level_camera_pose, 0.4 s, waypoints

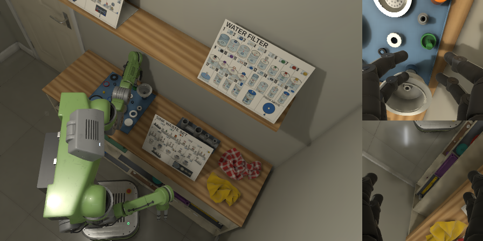R 73 1564 290, 0 100 0, -8 0 100, 126, tips 18 -74 147, 18 74 147, -18 74 147, -18 -74 147. L -132 1645 1167, -1 100 -1, 35 1 94, 52, tips 18 38 147, 18 -29 147, -18 -29 147, -18 29 147. Base. Camera 1775, 10 88 46, 99 -12 0
R518891322500600500492500600126t500500500i500500500m500500500r500500500 L467911542499600499535501594052t500500500i500500500m500500500r500500500 B500500500

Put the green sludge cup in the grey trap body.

L467919543500600500571500571014t500476495i500528491m500528491r500472491
